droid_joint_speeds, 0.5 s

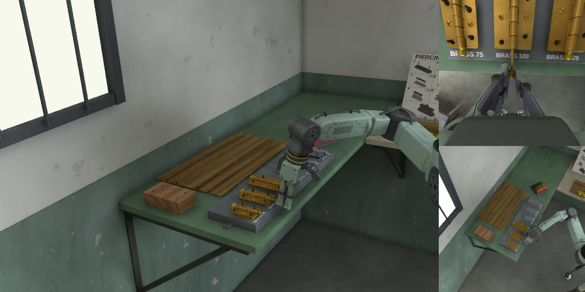R joints 57 94 -77 122 88 -93 64, 680 35 53, 24 1 -97, 3 -100 0, 11. Torso joints 616. Base. Camera 94 1171 768, 54 -75 -38, -82 -56 -6

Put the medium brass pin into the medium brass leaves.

[-0.02, 0.00, -0.01, -0.02, -0.02, 0.00, -0.01, 0.82, 0.000, 0.000, 0.000, 0.000]
